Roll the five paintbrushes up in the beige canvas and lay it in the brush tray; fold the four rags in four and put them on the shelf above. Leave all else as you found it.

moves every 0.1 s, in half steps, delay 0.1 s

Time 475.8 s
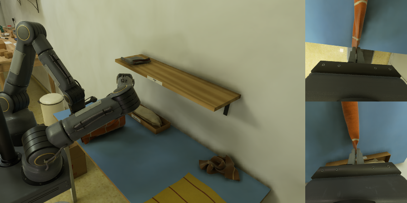C528 R469675521495598519435482574003e479602435 L423675480501597525565518426003e374559491

R534532460518500517500e538540425 L533534461519500515500
R534536460518500517500e535548426 L532534459518500517500
R533536461521500516500e530550425 L532534459518500517500
R530532462521500516500e525552427 L530534462519500515500
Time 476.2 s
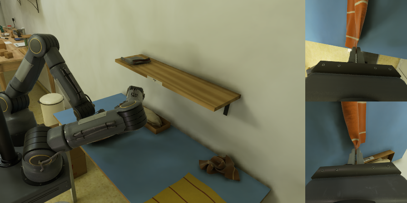C528 R476681514484594531438467571003e487610419 L430682473491593536562533429003e391568479

R528528463519500515500e519554433 L529530466517500514500
R525526468516500516500 L525526468517500514500
R526524471517500514500 L524526470517500514500
R523524472517500514500 L523526472515502513500
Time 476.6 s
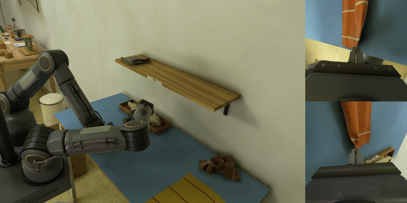C528 R483689505472585544443448564003e491621405 L437689464479584550557552436003e403580466

R522522473517500514500 L522522473515502513500
R518518476515500513500 L518518476515500513500
R512510484 L511512485
L503504495503500502500
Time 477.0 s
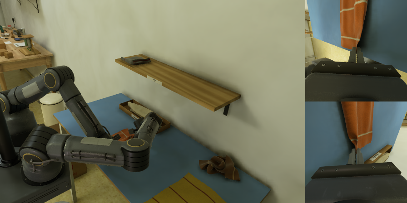C528 R488693500464576554449436557003e492632394 L442694459472576559551564442003e411594456

R496498503500500500500 L497498501
hold
hold
hold
hold
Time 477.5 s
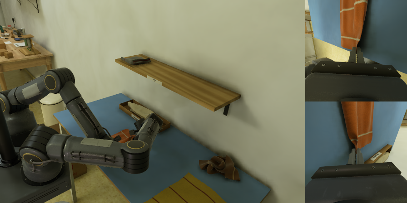C528 R488693499464576554449436557003e492634393 L442694459472575559551564443003e411595455

R496500503
hold
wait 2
R497498498500500500510 L497498501500500500510
R498496499500500500505 L498498499500500500505
